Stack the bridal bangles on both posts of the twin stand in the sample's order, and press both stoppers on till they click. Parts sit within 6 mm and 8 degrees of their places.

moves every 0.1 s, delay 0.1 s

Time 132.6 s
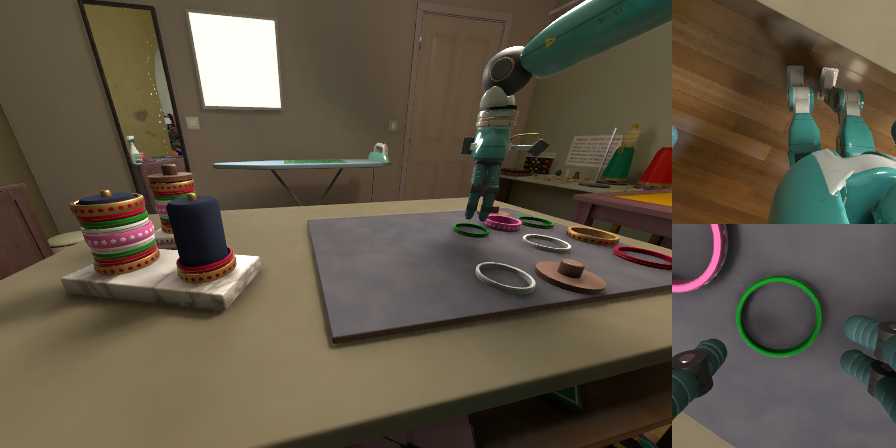C520 R569536360500600500457500410070t500456646i512543647m488543647e609450302 L428475247500600500583500556126t500575645i512426647m488426647e376452205 E466520

hold
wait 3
R499500500
hold
hold
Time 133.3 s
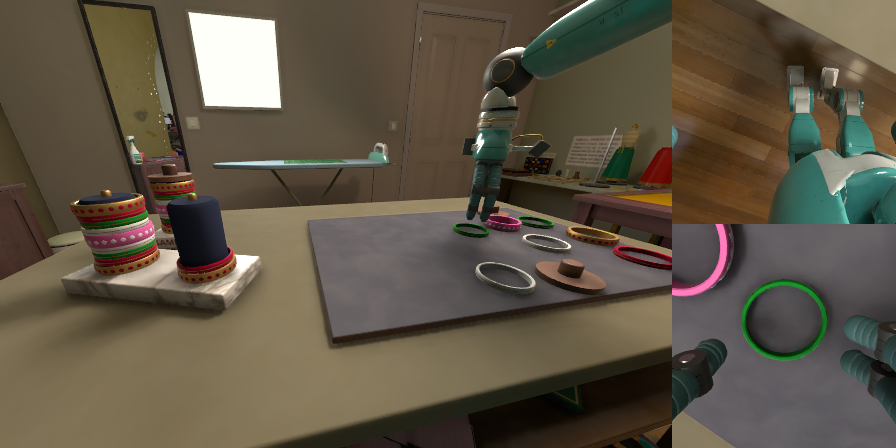C520 R569536360500600500457500410070t500456646i512543647m488543647e609450302 L428475247500600500583500556126t500575645i512426647m488426647e376452205 E466520

hold
R500507500
R500515500
R500520500
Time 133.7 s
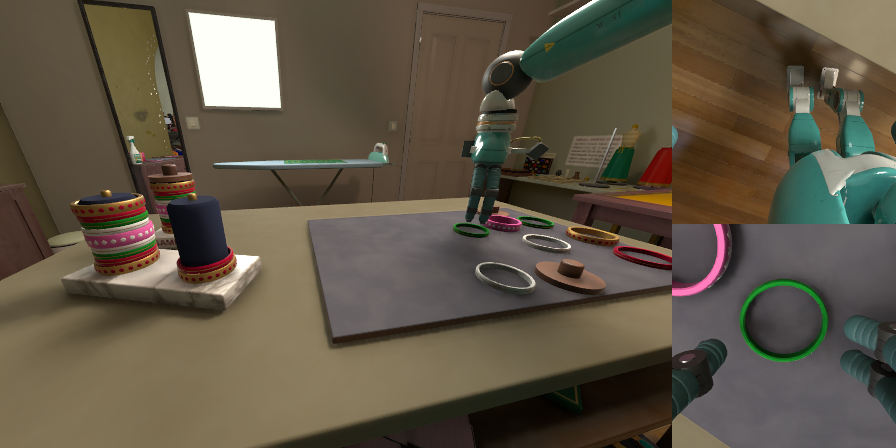C520 R569539360500600500457500410070t500456646i512543647m488543647e608451303 L428475247500600500583500556126t500575645i512426647m488426647e376452205 E466520

R500519501
R500515501
R500510500
R500506499
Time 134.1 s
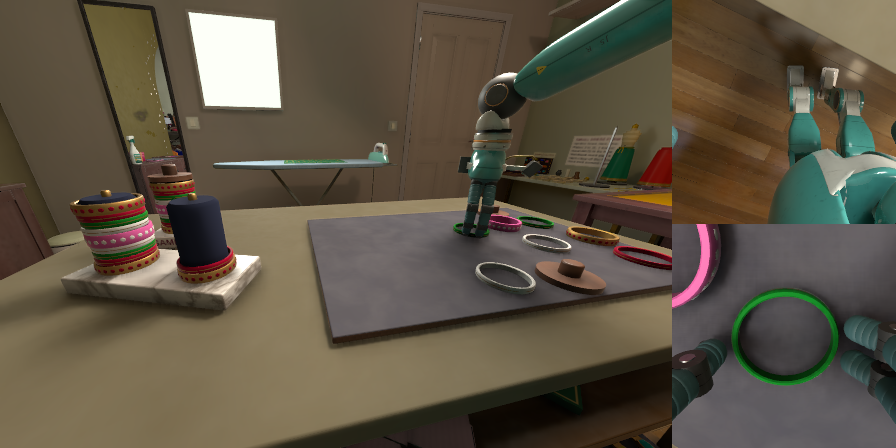C520 R568546360500600500457500410070t500456646i512543647m488543647e608454305 L428475247500600500583500556126t500575645i512426647m488426647e376452205 E466520

hold
hold
Rt500505500i500495500m500495500
R500501500
Ri500495500
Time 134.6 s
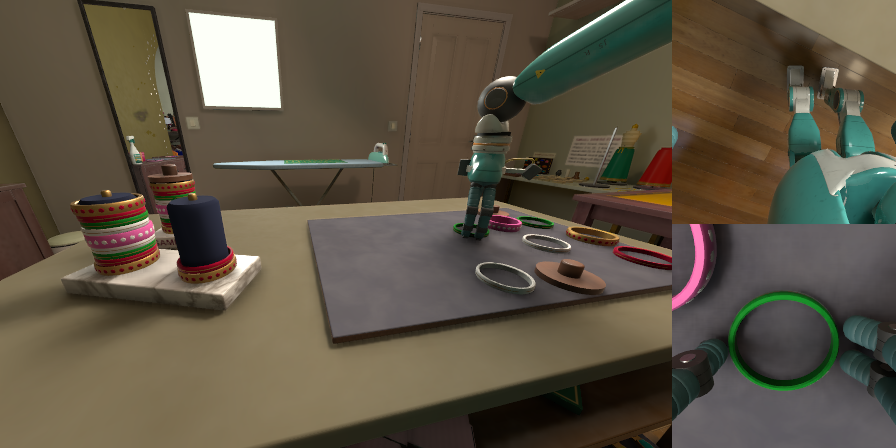C520 R568546360500600500457500410065t500459646i512542646m488541647e608454305 L428475247500600500583500556126t500575645i512426647m488426647e376452205 E466520

Rt500505500i500495500m500495500
Rt500500499i500495500m500499500
hold
Rt500502500i500499500
Rt500503500
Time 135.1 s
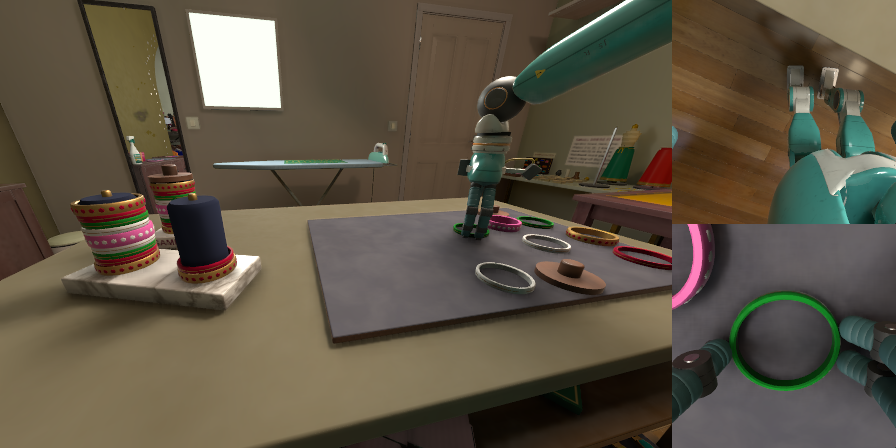C520 R568546360500600500457500410063t500460645i512541646m488540647e608454305 L428475247500600500583500556126t500575645i512426647m488426647e376452205 E466520

hold
R500500501m500498500
Ri500498500
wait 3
R500499500
R500498500
R497494499
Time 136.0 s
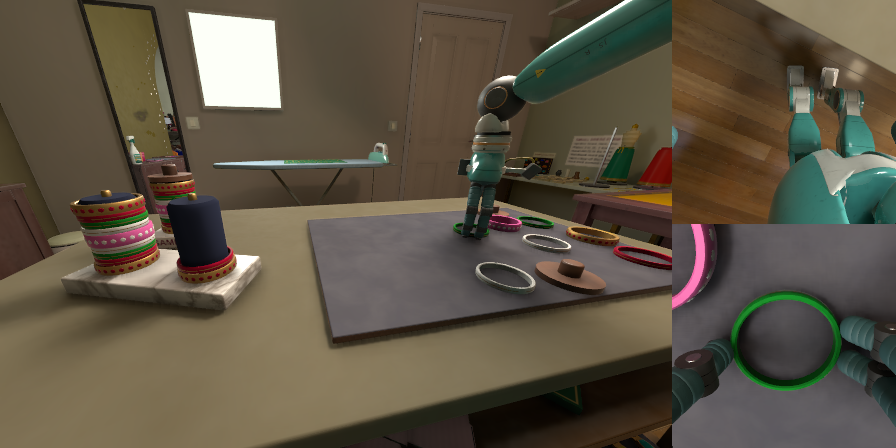C520 R568546360500600500457500410063t500461645i512541646m488541647e608454305 L428475247500600500583500556126t500575645i512426647m488426647e376452205 E466520

R491488496
R479482491
R464478486
R455477483499500500500
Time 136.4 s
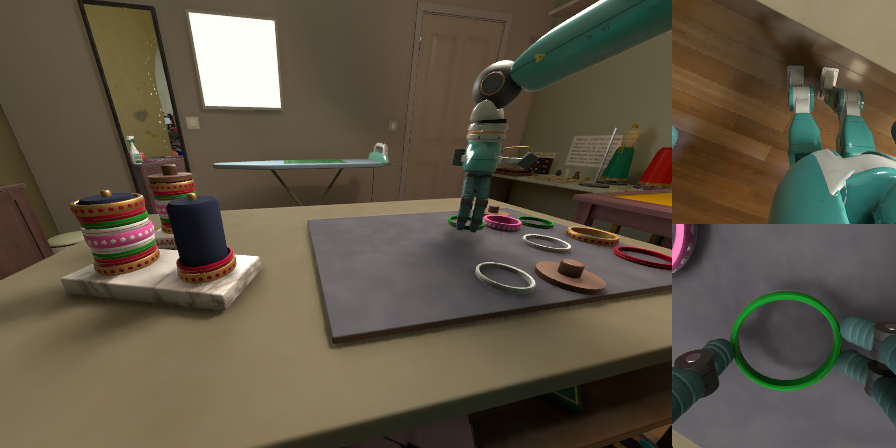C520 R559538357500600501457501410062t500461645i512541646m488540647e607452305 L428475247500600500583500556126t500575645i512426647m488426647e376452205 E466520

R452478482
R452479481e487505514
R451479481e483505517
R450480481
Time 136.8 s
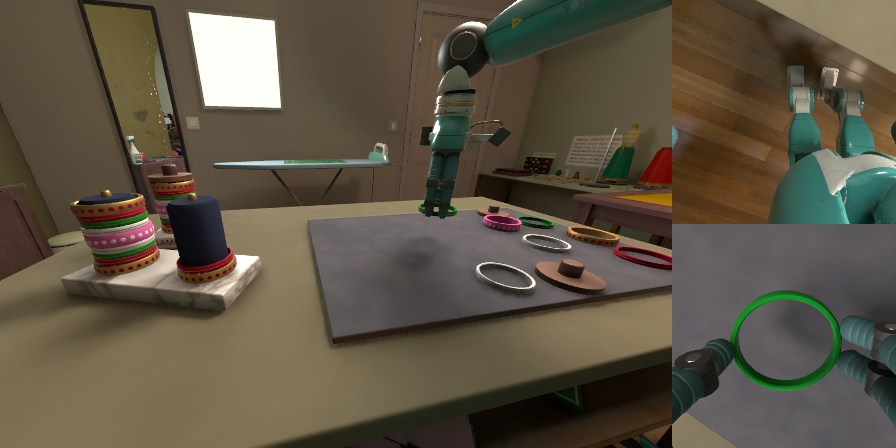C520 R538529349500600500457501410062t500461645i512541646m488540647e602455311 L428475247500600500583500556126t500575645i512426647m488426647e376452205 E466520

R451482481
R450482481499500500500
R450482481
R450483481
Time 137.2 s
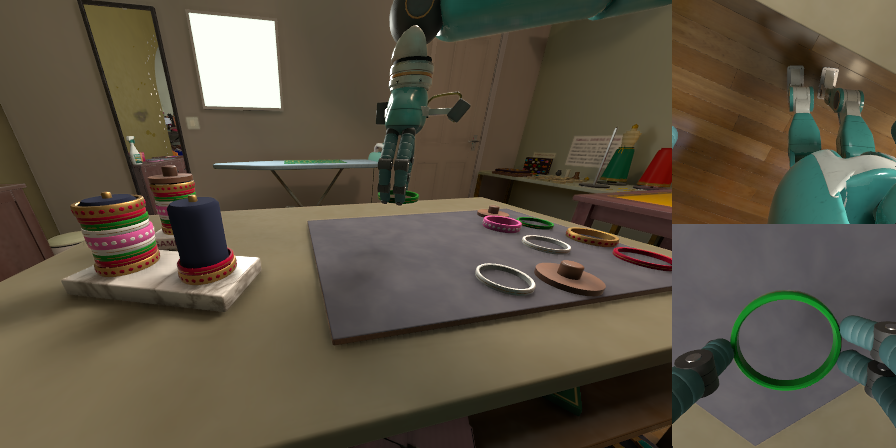C520 R517521341500600500457500410062t500461645i512541646m488540647e589460320 L428476247500600500583500556126t500575645i512426647m488426647e376452205 E466520

R449483481e457505521
R449484481e456501518
R449486481499500500500
R449486481
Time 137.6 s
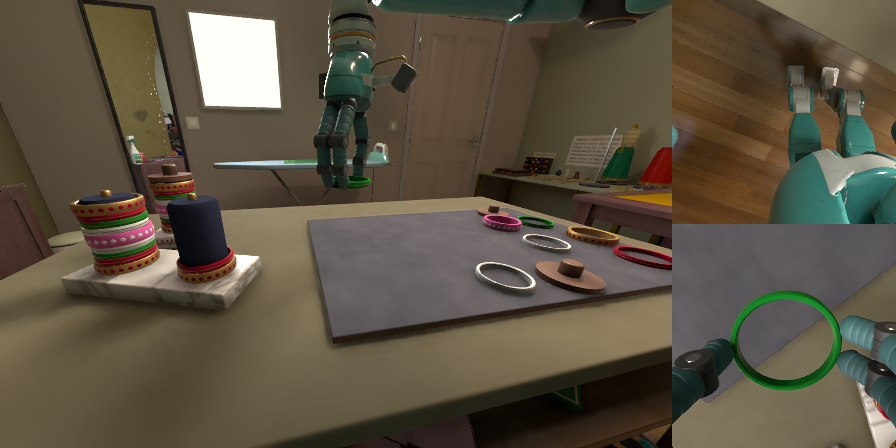C520 R495513333500600500456501410062t500461645i512541646m488540647e570461328 L428475247500600500583500556126t500575645i512426647m488426647e376452205 E466520

R449489481
R448490481
R447492481
R448495481500500501500
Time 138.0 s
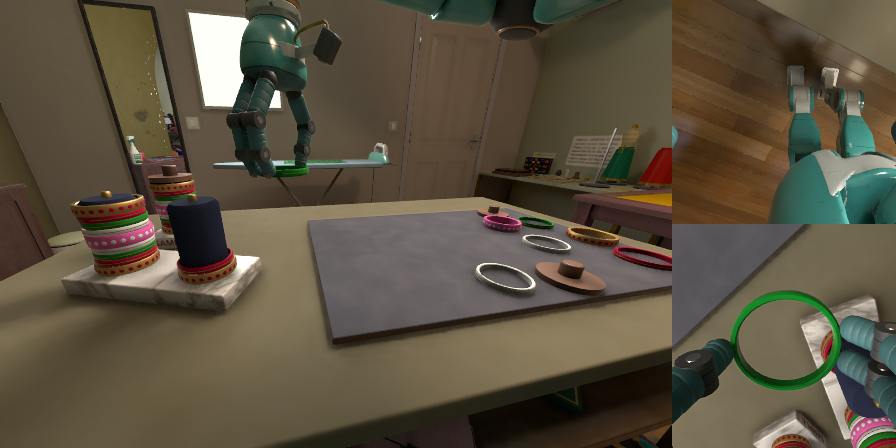C520 R472509324501600500456500410062t500461645i512541646m488540647e546462331 L428475247500600500583500556126t500575645i512426647m488426647e376452205 E466520

R448500481
R456505484
R468508488
R481507493
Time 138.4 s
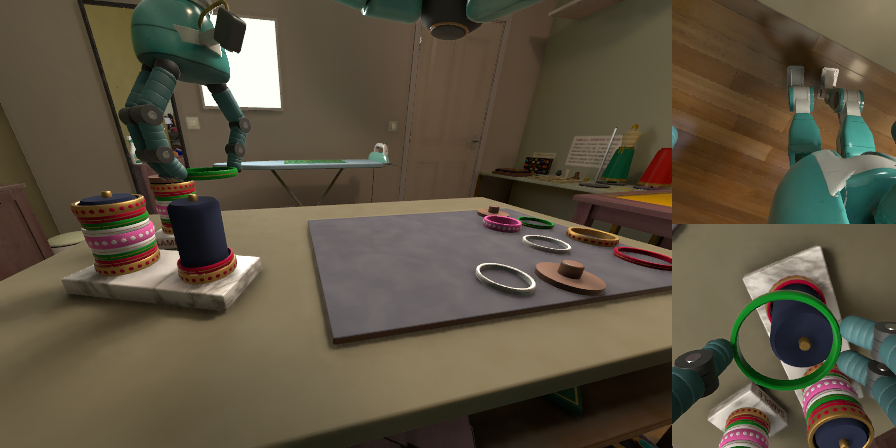C520 R454511317500600500456500410062t500461645i512541646m488540647e528463328 L428475247500600500583500556126t500575645i512426647m488426647e376452205 E466520

R492504497
R499501500
hold
hold
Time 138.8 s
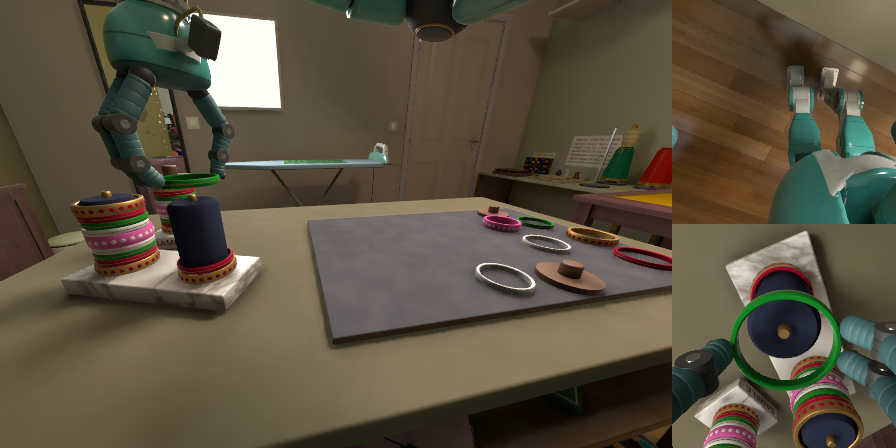C520 R452512316500600500456500410062t500461645i512541646m488540647e526463327 L428475247500600500583500556126t500575645i512426647m488426647e376452205 E466520

hold
hold
R501500500
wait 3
R499506501
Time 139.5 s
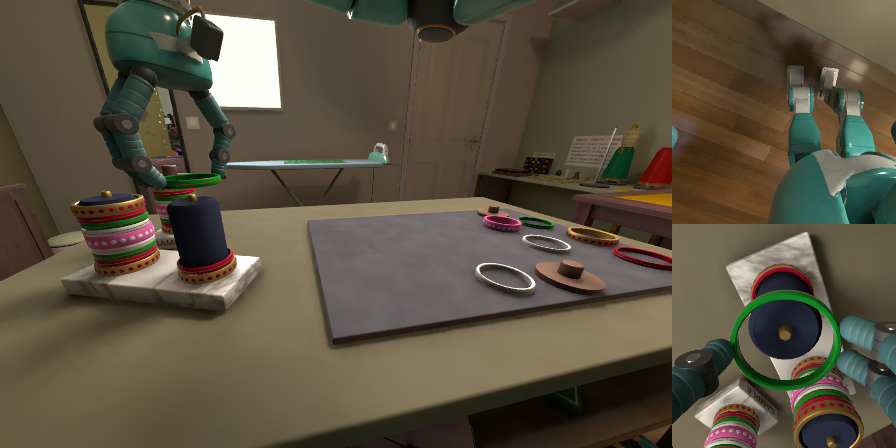C520 R452512316500600500456500410062t500461645i512541646m488540647e526464327 L428475247500600500583500556126t500575645i512426647m488426647e376452205 E466520

R499512502
R500515501
R500515500
R500520500
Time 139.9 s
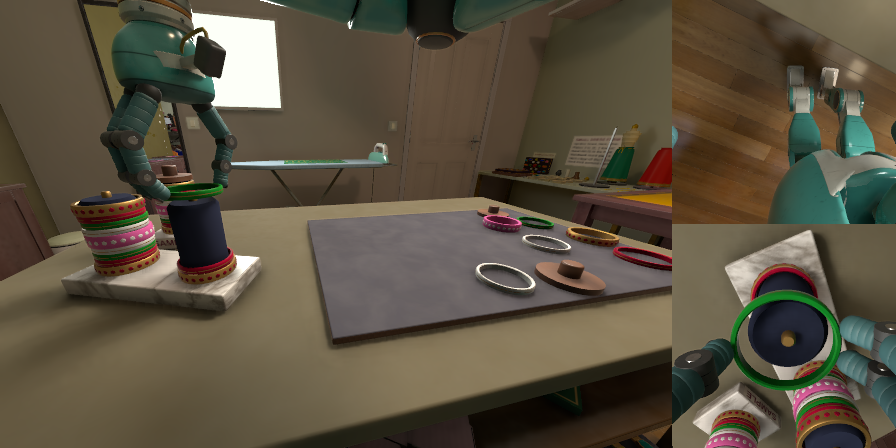C520 R452517317500600500456500410062t500461645i512541646m488540647e526467328 L428475247500600500583500556126t500575645i512426647m488426647e376452205 E466520

R500525500
R500532500
R500535500
R500531500
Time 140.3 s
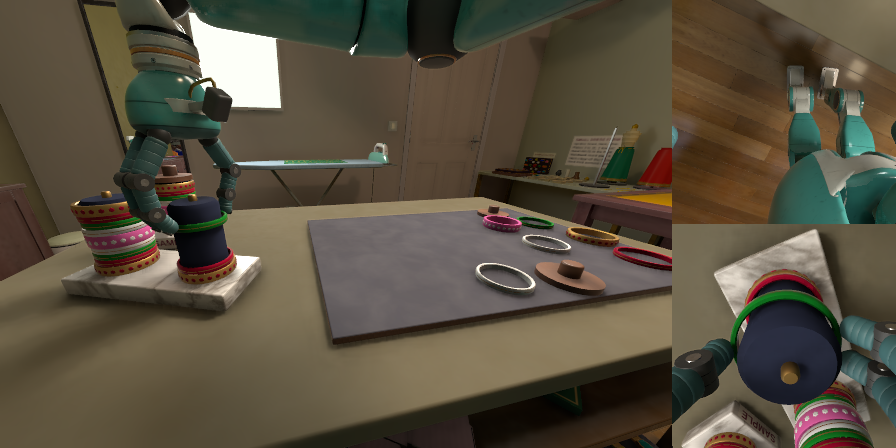C520 R452529317500600500457500410062t500461645i512541646m488540647e527473328 L428475247500600500583500556126t500575645i512426647m488426647e376452205 E466520

R500522500500500500500
R500512500
hold
hold
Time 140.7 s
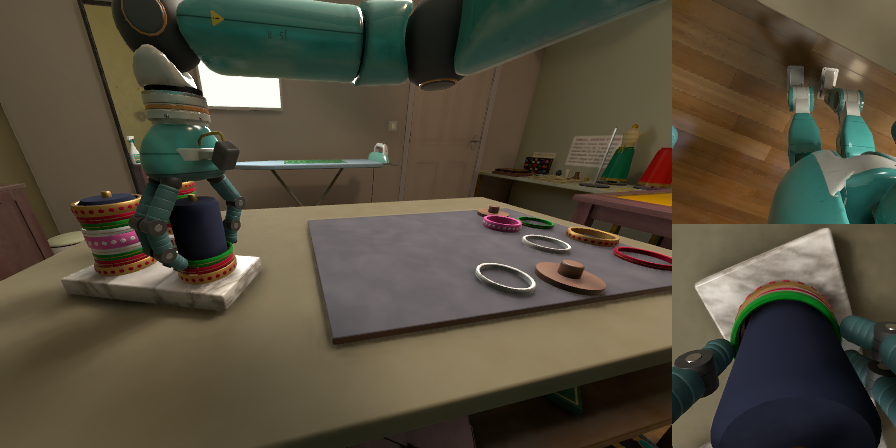C520 R452537317500600500457500410062t500461645i512541646m488540647e527476328 L428475247500600500583500556126t500575645i512426647m488426647e376452205 E466520

Rt500501500i500499500
R500500500m500499500
Rt500499500i500501500m500501500
Rt500498500i500502500m500502500
Rt500497500i500503500m500503500
Ri500503500
Rt500497500i500501500m500501500
hold
hold
R500499500
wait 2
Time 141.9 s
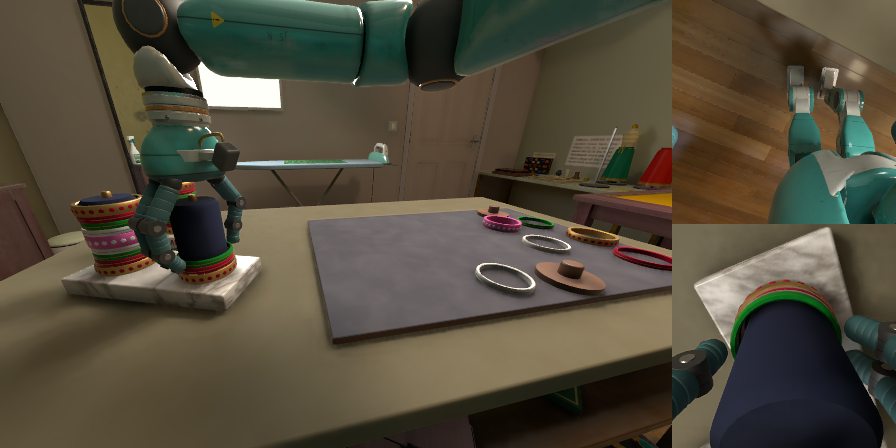C520 R452536317500600500457500410069t500457645i512543646m488543647e527476328 L428475247500600500583500556126t500575645i512426647m488426647e376452205 E466520

R500497500
R500489500
R500479500
R500465500
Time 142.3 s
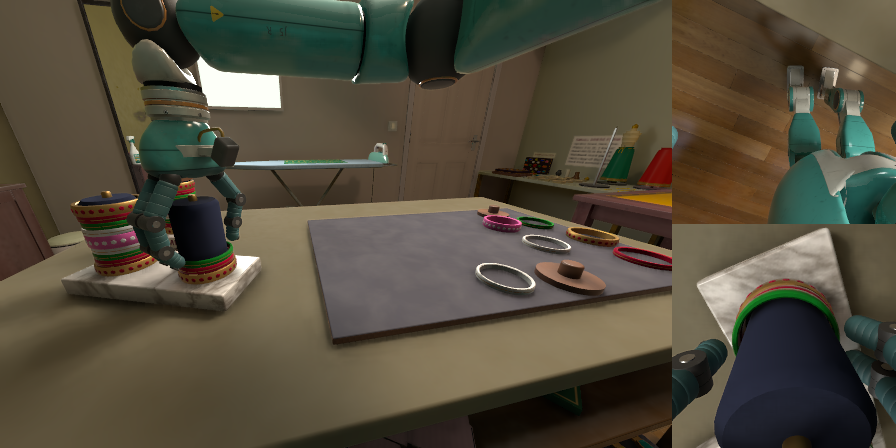C520 R452533317500600500457500410069t500457645i512543646m488543647e527474328 L428475247500600500583500556126t500575645i512426647m488426647e376452205 E466520

R500453500
R505448500
R513450499
R527459499
